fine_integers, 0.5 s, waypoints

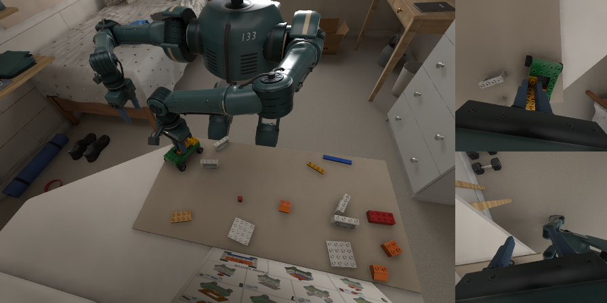R 292 -360 130, 0 0 -100, -99 -14 0, 70. L 378 -116 92, 0 0 -100, -32 -95 0, 15. Base. Camera 744 225 653, -56 -25 -79, -32 95 -7
29182,-36026,13029,23739,-20518,47,7000,37756,-11571,9196,31009,-5036,-26,1490,0,0,0

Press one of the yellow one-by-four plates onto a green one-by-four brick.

29215,-35949,13089,23740,-20522,43,7000,37681,-11611,8401,30938,-5044,340,0,-23,14,-1
